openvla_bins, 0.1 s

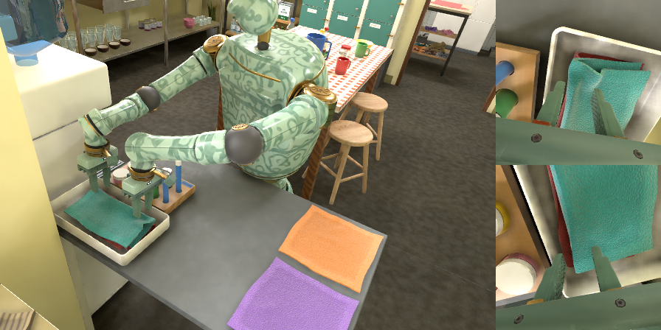R -456 63 1123, -14 84 52, -50 39 -77, 35. L -307 130 1056, -15 84 52, -49 39 -78, 35. Base. Camera 816, 11 -81 -58

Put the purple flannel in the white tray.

130 121 120 129 128 128 95 130 121 120 129 128 128 96 128 128 128
